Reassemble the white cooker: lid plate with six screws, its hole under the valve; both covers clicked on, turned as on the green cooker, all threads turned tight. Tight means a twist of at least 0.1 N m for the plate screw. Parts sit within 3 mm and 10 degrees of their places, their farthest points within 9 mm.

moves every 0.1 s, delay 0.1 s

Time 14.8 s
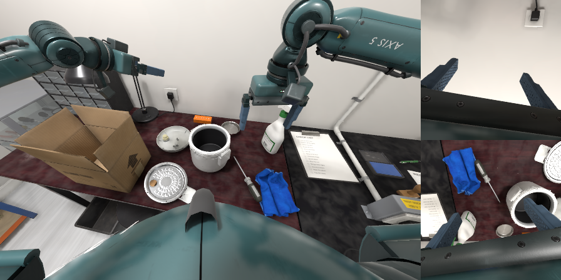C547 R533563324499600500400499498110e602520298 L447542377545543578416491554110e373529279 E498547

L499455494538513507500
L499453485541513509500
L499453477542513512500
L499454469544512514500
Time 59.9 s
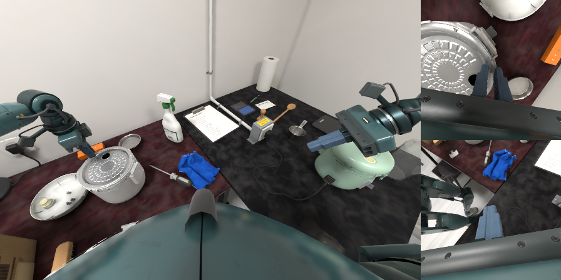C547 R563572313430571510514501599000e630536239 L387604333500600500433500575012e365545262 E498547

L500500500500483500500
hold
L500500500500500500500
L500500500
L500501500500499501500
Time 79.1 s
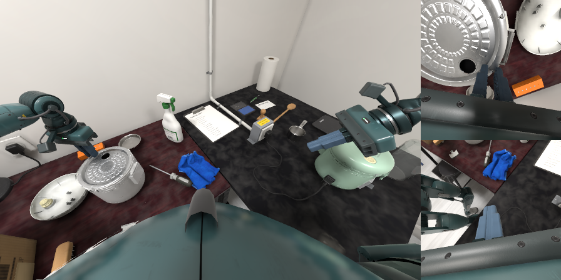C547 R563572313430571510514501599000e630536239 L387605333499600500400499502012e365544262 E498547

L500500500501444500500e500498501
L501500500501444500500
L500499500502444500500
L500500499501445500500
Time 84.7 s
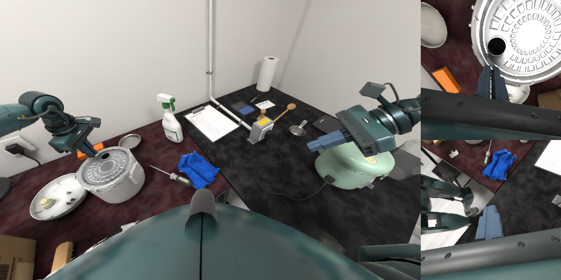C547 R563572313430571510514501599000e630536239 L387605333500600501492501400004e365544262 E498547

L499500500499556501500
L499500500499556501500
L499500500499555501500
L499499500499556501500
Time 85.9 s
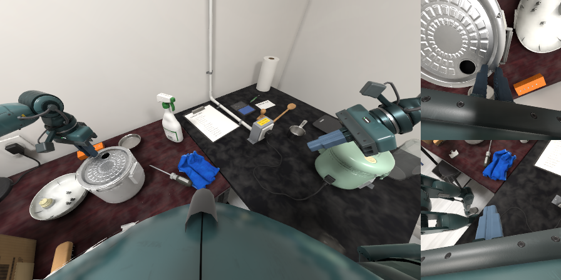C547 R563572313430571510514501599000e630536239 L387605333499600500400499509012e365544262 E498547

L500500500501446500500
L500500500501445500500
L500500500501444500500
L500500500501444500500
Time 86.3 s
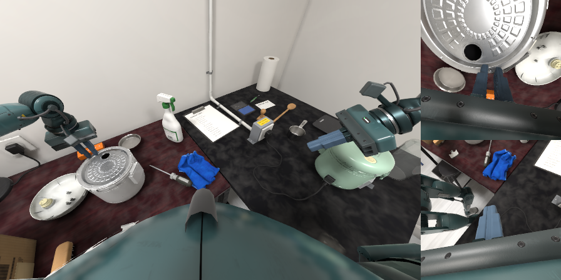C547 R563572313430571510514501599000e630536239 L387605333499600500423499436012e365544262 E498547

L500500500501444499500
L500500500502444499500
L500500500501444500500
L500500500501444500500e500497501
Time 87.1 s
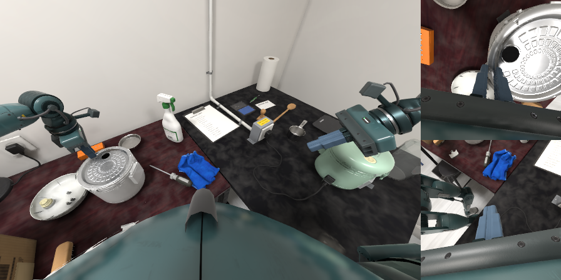C547 R563572313430571510514501599000e630536239 L387605333499600500572501431012e365544262 E498547

L500500500501444500500
L500500500501445500500
L500500500501444500500
L500500500501444500500
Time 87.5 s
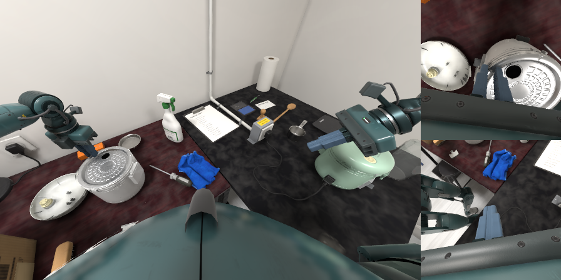C547 R563572313430571510514501599000e630536239 L387605333499600500600501507012e365545262 E498547

L500500500501445500500e500497501
L500500500501445500500
L500500500502444500500
L500501499501444500500
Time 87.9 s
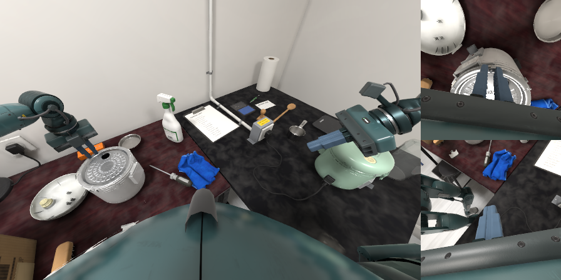C547 R563572313430571510514501599000e630536239 L387605334499600500562500578012e365544262 E498547

L500500500501443500500
L500500501501444500500
L500500500501445500500
L500500500501444500500
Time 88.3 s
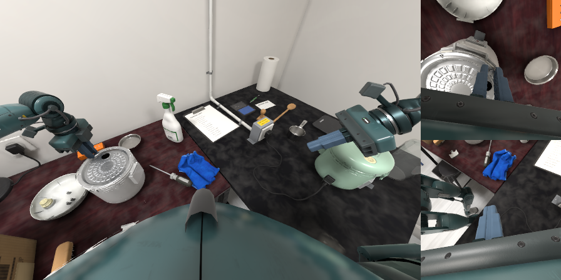C547 R563572313430571510514501599000e630536239 L387605333499600500483499599012e365545262 E498547

L500500500501444500500
L500500500501448499500e500498501
L500500500501468500500
L500500500501489500500
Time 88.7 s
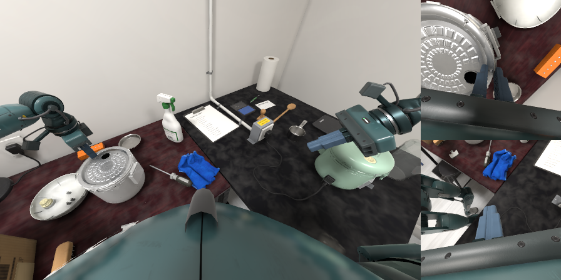C547 R563572313430571510514501599000e630536239 L387605333499600500419499558012e365545262 E498547

L501500500500498500500
L500500500
hold
L500500500500501500488
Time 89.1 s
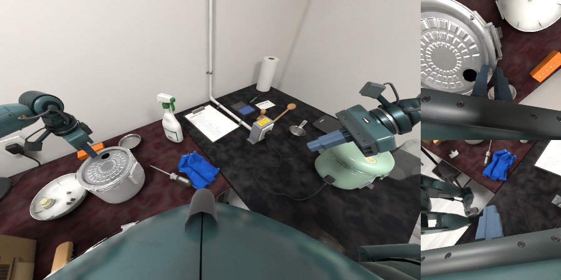C547 R563572313430571510514501599000e630536239 L387605333499600501416499555012e365545262 E498547

L500500500
hold
hold
L500501500500503500500
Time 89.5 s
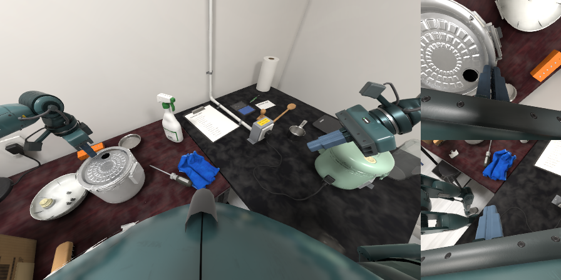C547 R563572313430571510514501599000e630536239 L387605333499600501417499555004e365545262 E498547

L500501500499523500500
L500501500499544500500
L500501500499554500500
L500500500499555500500
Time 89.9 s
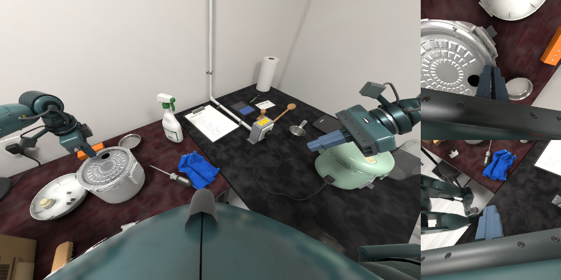C547 R563572313430571510514501599000e630536239 L387605334499600500448499585004e365545262 E498547

L500500500499556500500
L500500500499557500500
L500500500499556501500
L500500500499556501500e500497501
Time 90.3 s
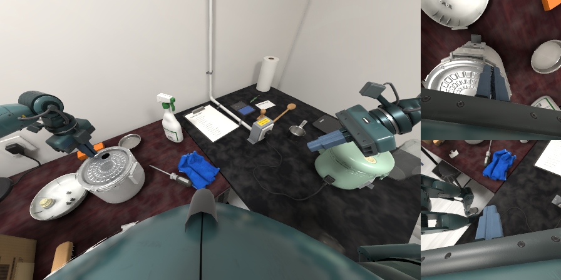C547 R563572313430571510514501599000e630536239 L387605333500600500528500596004e365545262 E498547

L500500500499557500500
L500500500499556500500
L500500500499556500500
L500500500499556500500
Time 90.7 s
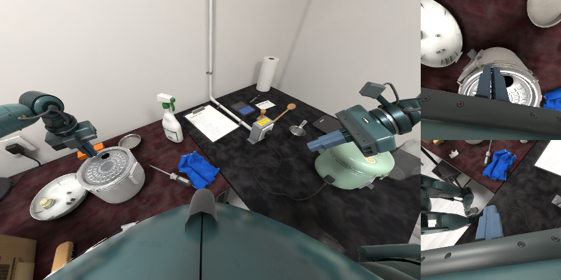C547 R563572313430571510514501599000e630536239 L387605334499600501590500543004e365545262 E498547

L500500500499557500500
L500500500499557500500
L500500500499555500500
L500500500499556501500e500497501
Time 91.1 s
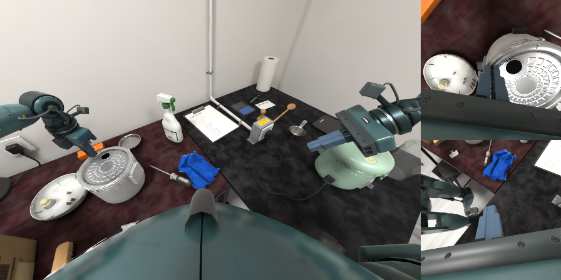C547 R563572313430571510514501599000e630536239 L387605334500600500592500461004e365545262 E498547

L499500500499556501500
L499500500499557500500
L499500500499556500500
L499500500499557501500
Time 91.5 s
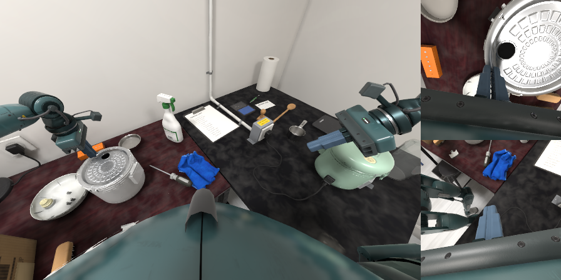C547 R563572313430571510514501599000e630536239 L387605333500600501533501406004e365544262 E498547

L499500500499556501500
L499500500499556501500
L499500500499556501500
L499500500499556501500
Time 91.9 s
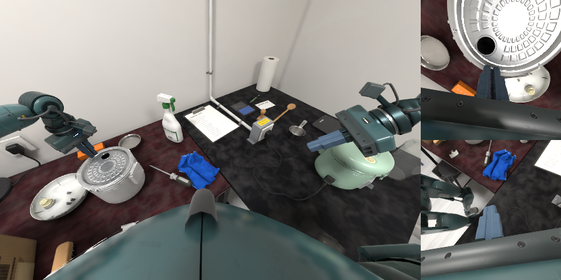C547 R563572313430571510514501599000e630536239 L387605333500600501452501412004e365545262 E498547

L499500500499556501500e500495502
L499500500499556501500
L499500500499556501500
L499500500499553501510
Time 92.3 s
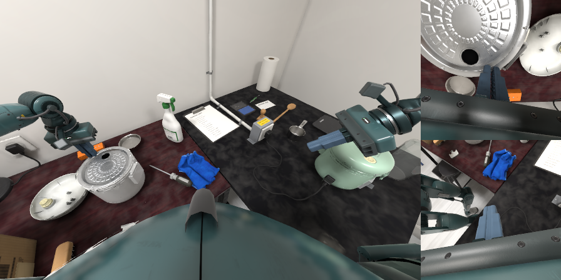C547 R563572313430571510514501599000e630536239 L387605333500600500403500476004e365543262 E498547

L499500500500533501508
L500500500500513501500
hold
L501500500500496500500
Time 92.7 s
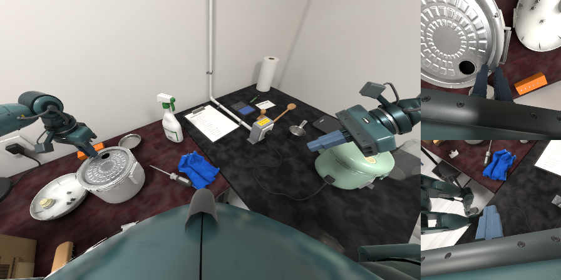C547 R563572313430571510514501599000e630536239 L387605333499600500401499517012e365543262 E498547

L501500500500476500500
L500500500501456500500
L500500500501446500500
L500500500501444500500
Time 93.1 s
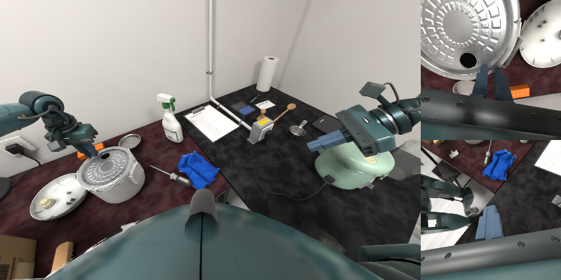C547 R563572313430571510514501599000e630536239 L387605333499600500404499473012e365544262 E498547

L500500500501444500500
L500500500501444500500
L500500500501444500500
L500500500502445500500e500498501
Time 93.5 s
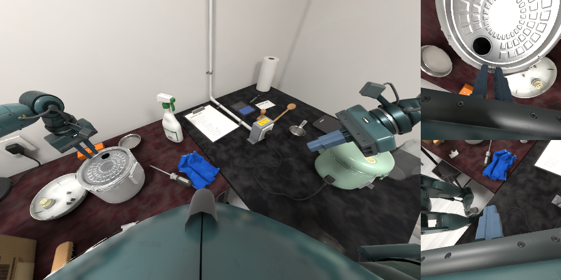C547 R563572313430571510514501599000e630536239 L387605333499600500457500410012e365545262 E498547

L500500500502445500500
L500500500501445499500
L500501500501444499500
L500500500501444500500
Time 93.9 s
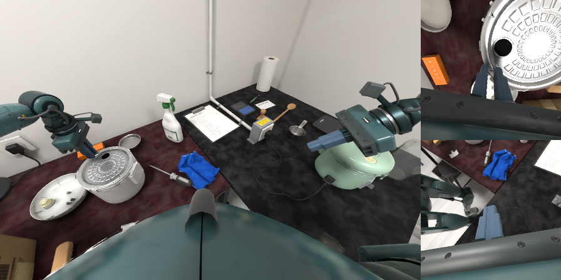C547 R563572313430571510514501599000e630536239 L387605333500600500537500407012e365544262 E498547

L500500500501443500500
L501500500501444500500
L500500500501444500500e500497501
L500500500501445500500
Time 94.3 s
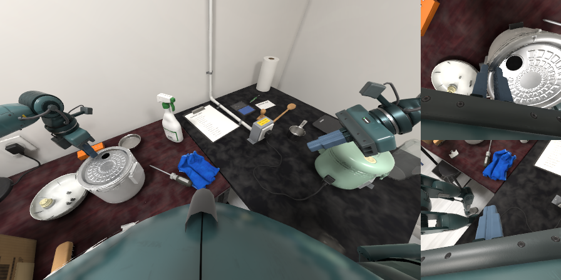C547 R563572313430571510514501599000e630536239 L387605333499600500594501466012e365545262 E498547

L500500500501444500500
L500500500501444500500
L500500500501445500500
L500500500501444500500
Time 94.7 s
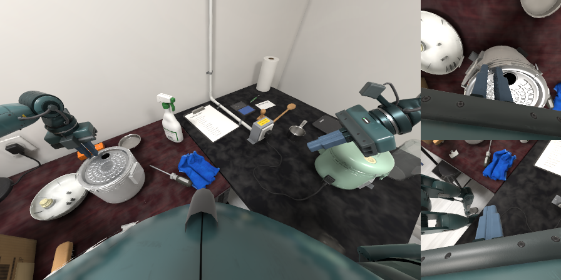C547 R563572313430571510514501599000e630536239 L387605333499600500588500547012e365545262 E498547

L500500500501445500500
L500500500501444500500
L500501500501444500500
L500500500501443500500e500498501
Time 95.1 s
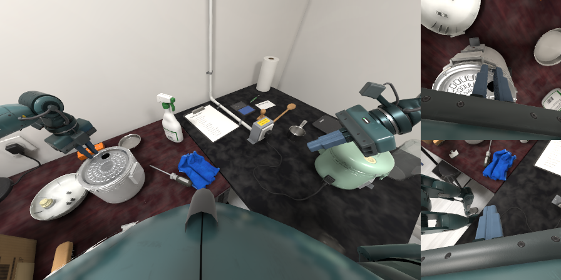C547 R563572313430571510514501599000e630536239 L387605333499600500524500597012e365545262 E498547

L500500500501444500500
L500500501501444500500
L500500500501445500500
L500500500501448500500
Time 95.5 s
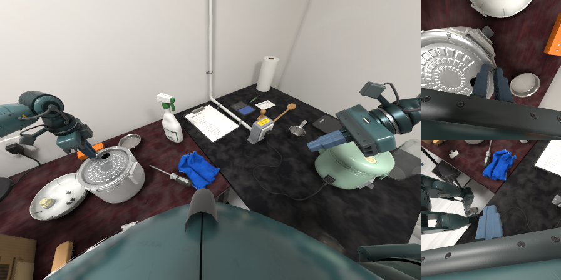C547 R563572313430571510514501599000e630536239 L387605334499600500444499583012e365545262 E498547

L500500500501467500500
L500500500
L500500500500498500500
hold
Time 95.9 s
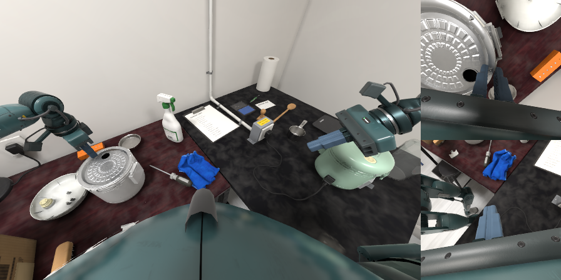C547 R563572313430571510514501599000e630536239 L387605333499600501416499555012e365546262 E498547

hold
L500500500500501500488
hold
hold
